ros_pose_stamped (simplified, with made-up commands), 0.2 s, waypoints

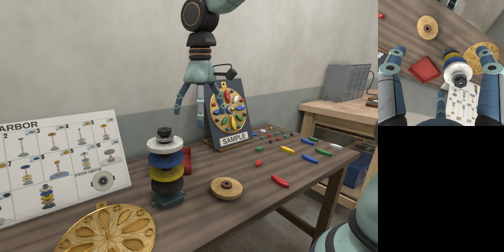R 376 140 294, 0 0 -100, 2 100 0, 142, tips 0 -82 147, 71 41 147, -71 41 147. Base. Camera -69 425 440, 82 -46 -33, -49 -87 -1
pose: {position: {x: 0.3756, y: 0.1398, z: 0.2937}, orientation: {x: 0.010, y: 1.000, z: 0.000, w: 0.000}}
gripper: {position: 0.1421}
thumb: {thumb_x: 0.0000, thumb_y: -0.0817, thumb_z: 0.1467}
index: {index_x: 0.0706, index_y: 0.0407, index_z: 0.1468}
middle: {middle_x: -0.0706, middle_y: 0.0407, middle_z: 0.1467}
base: {forward: 0.0000, left: 0.0000, turn_left: 0.000}

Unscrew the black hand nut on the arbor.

pose: {position: {x: 0.3794, y: 0.1493, z: 0.2947}, orientation: {x: 0.166, y: 0.986, z: 0.000, w: 0.000}}
gripper: {position: 0.1243}
thumb: {thumb_x: 0.0000, thumb_y: -0.0698, thumb_z: 0.1467}
index: {index_x: 0.0607, index_y: 0.0348, index_z: 0.1467}
middle: {middle_x: -0.0607, middle_y: 0.0347, middle_z: 0.1467}
base: {forward: -0.0001, left: 0.0000, turn_left: 0.000}
